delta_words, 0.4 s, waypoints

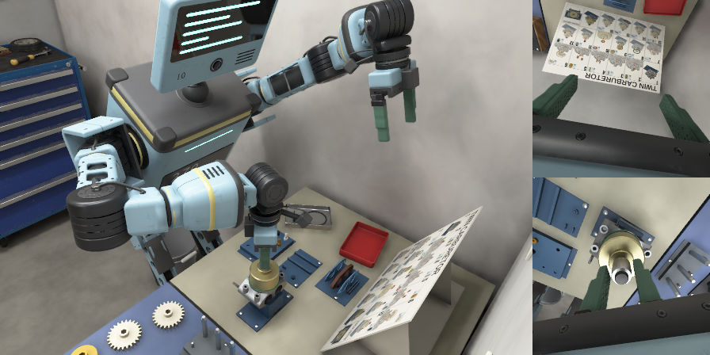R 18 664 632, 2 100 -1, 1 -1 -100, 32. L 283 360 719, 24 95 -22, 67 0 74, 110. Base. Camera 833, 2 57 82, 100 -3 0

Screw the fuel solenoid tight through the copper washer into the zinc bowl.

R right 0 tipnear 1 ccw 52 tipleft 1 L right 0 B500500500
